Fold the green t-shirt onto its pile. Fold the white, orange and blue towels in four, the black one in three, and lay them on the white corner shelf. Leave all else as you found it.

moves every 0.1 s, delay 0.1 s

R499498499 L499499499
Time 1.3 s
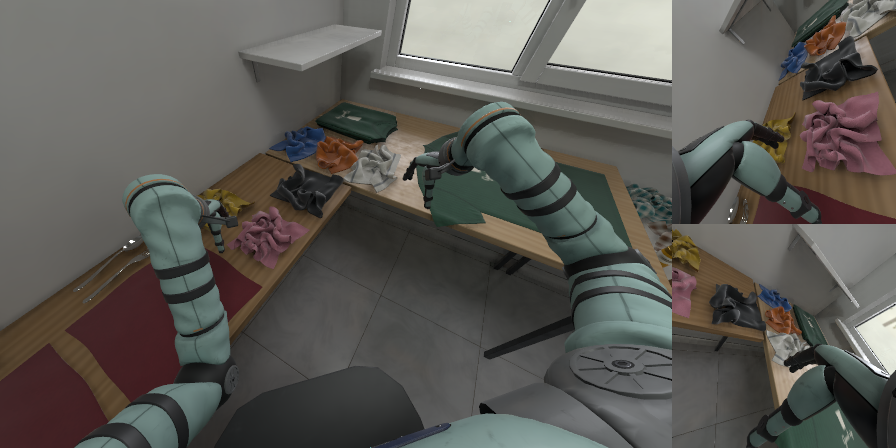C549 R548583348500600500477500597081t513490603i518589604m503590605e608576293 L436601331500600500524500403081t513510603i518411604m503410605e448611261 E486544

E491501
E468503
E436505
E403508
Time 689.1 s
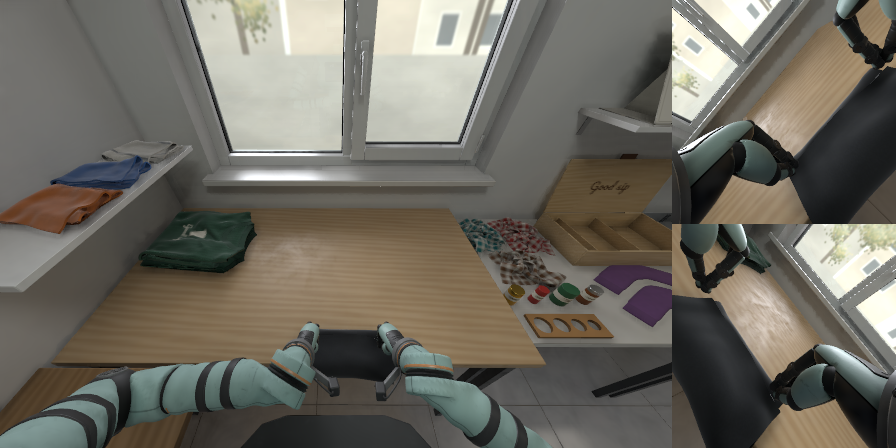C541 R528649306498599510479490597000t511537603i519541605m502542606e593621236 L485649306501600510490510401000t510464604i518461605m503457605e407612272 E500540

Lt501498499
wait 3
Rm501499500 B499499500
B493497503
B483492509
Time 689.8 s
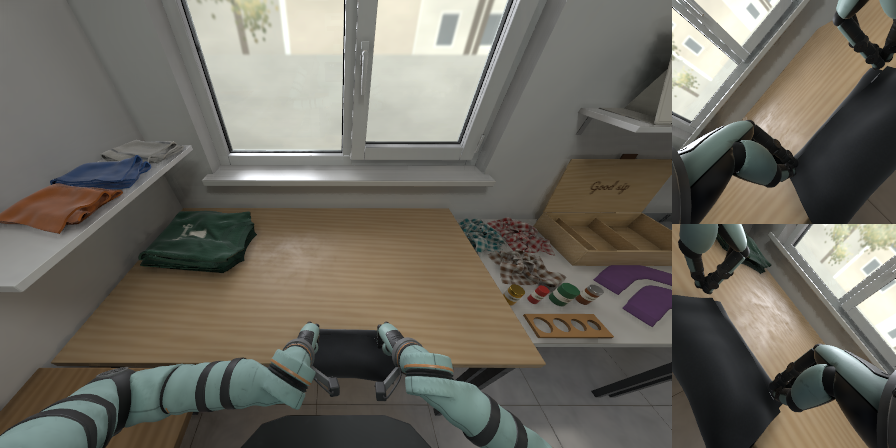C541 R528649306498600510479490597000t511537603i519541605m503542606e594621235 L485649306501600510490510401000t511464603i519459605m503458606e408612271 E500540

B472486515
Lm500501499 B463481521
Rm500499499 B455476525
B449473527
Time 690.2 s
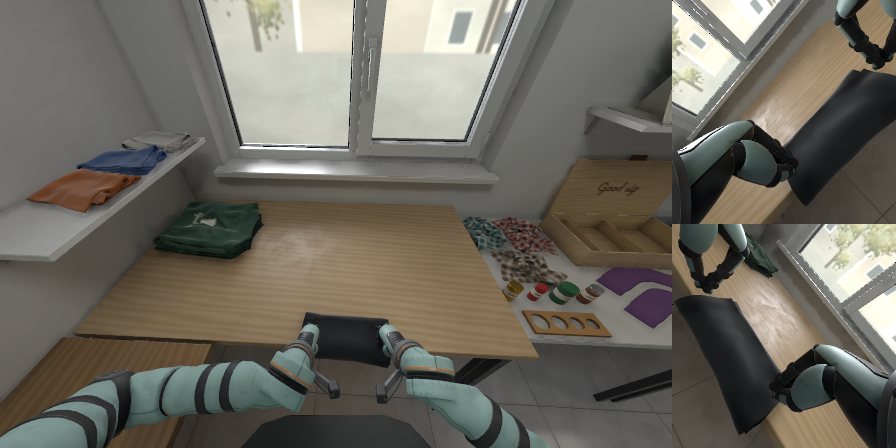C541 R529649305498600510479490597000t511537603i519541605m503542606e594620235 L485649305501600510490510401000t511464603i519459605m503458605e408612273 E500540

B446472530
B446471531
B447472529
B451475526
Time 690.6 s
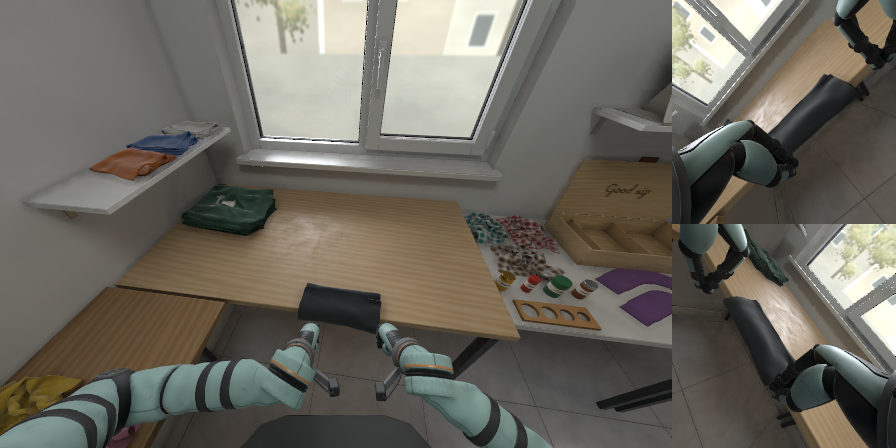C540 R528649306498599510479490597000t511537603i519541605m503542605e592621238 L485649307501599510490510401000t511464603i519459605m503458605e407612276 E500540

B458478523
B467482519
B476488513
B487494507
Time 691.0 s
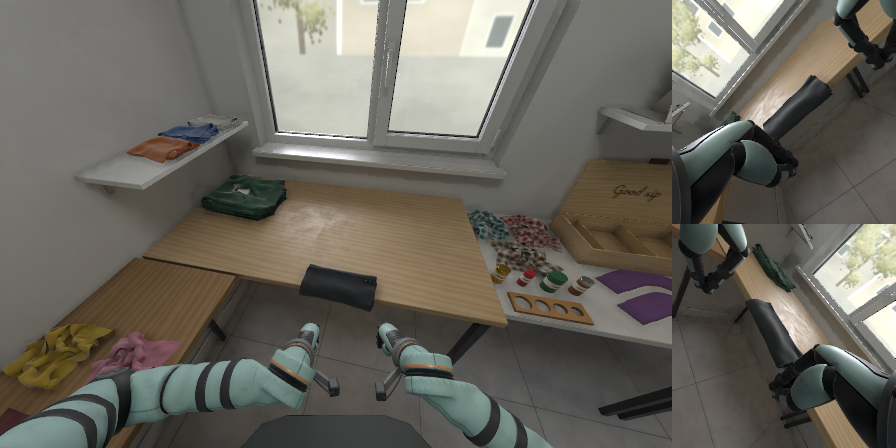C540 R528648307498599510479489597000t511537603i519541605m503542605e592621239 L485648307501599511490511401000t511464603i519459605m503458605e406612276 E500540

hold
hold
hold
Li501500500m500502500
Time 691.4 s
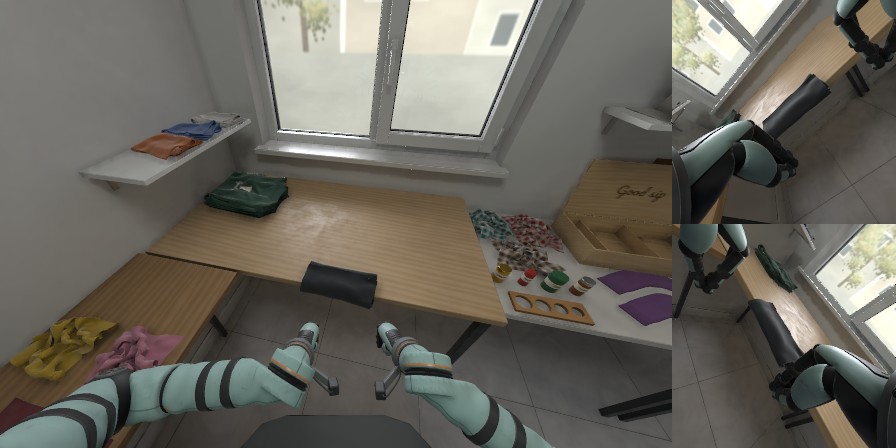C541 R528649306498600510479490597000t511537603i519541605m503542605e594621236 L485649306501600510490510401000t511464603i519459605m503458605e408612271 E500540

hold
hold
Lm501501499
hold
